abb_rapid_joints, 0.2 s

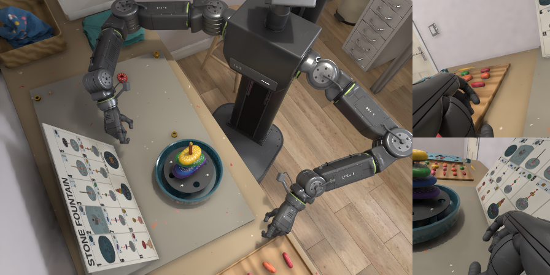R joints 83 62 -84 91 118 -53 -1, 547 -216 98, -25 44 -86, 87 49 0, 21, tips 14 16 90, 14 63 91, 5 36 62, -8 34 56, -18 33 50. L joints 45 78 -57 118 29 -36 85, 549 303 58, 40 -34 -85, -91 -25 -33, 20, tips 13 -16 91, 14 -62 91, 5 -37 62, -9 -34 56, -18 -33 50. Torso joints 602. Base. Camera 884 227 1068, -43 -21 -88, -55 83 7
T_ROB_R: MoveAbsJ [83.5,61.8,-84.2,90.7,118.1,-53.2,-1.1], vmax, fine, tool0;
T_ROB_R: g_MoveTo 21.1;
T_ROB_R: Set_thumb [13.9,16.0,90.4];
T_ROB_R: Set_index [13.7,63.0,91.2];
T_ROB_R: Set_middle [5.5,36.4,62.4];
T_ROB_R: Set_ring [-8.5,33.9,55.9];
T_ROB_R: Set_little [-17.9,33.1,50.3];
T_ROB_L: MoveAbsJ [44.9,78.1,-57.1,118.1,29.3,-36.5,84.7], vmax, fine, tool0;
T_ROB_L: g_MoveTo 20.4;
T_ROB_L: Set_thumb [13.5,-16.4,90.6];
T_ROB_L: Set_index [13.6,-62.0,91.4];
T_ROB_L: Set_middle [5.4,-36.6,62.1];
T_ROB_L: Set_ring [-8.7,-34.0,55.7];
T_ROB_L: Set_little [-18.3,-32.9,49.7];
Set_torso [601.5];
Set_base [0.0,0.0,0.0];

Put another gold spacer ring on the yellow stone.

T_ROB_R: MoveAbsJ [82.8,68.3,-84.3,92.3,115.6,-50.5,3.1], vmax, fine, tool0;
T_ROB_R: g_MoveTo 20.8;
T_ROB_R: Set_thumb [13.9,15.9,90.4];
T_ROB_R: Set_index [13.7,63.2,91.3];
T_ROB_R: Set_middle [5.5,36.6,62.0];
T_ROB_R: Set_ring [-8.6,34.0,55.9];
T_ROB_R: Set_little [-17.4,33.0,49.8];
T_ROB_L: MoveAbsJ [44.8,78.1,-57.1,118.2,29.2,-36.5,84.8], vmax, fine, tool0;
T_ROB_L: g_MoveTo 20.5;
T_ROB_L: Set_thumb [13.6,-15.8,90.6];
T_ROB_L: Set_index [13.6,-61.3,91.3];
T_ROB_L: Set_middle [5.4,-36.7,61.9];
T_ROB_L: Set_ring [-8.7,-34.1,55.8];
T_ROB_L: Set_little [-17.9,-32.9,49.5];
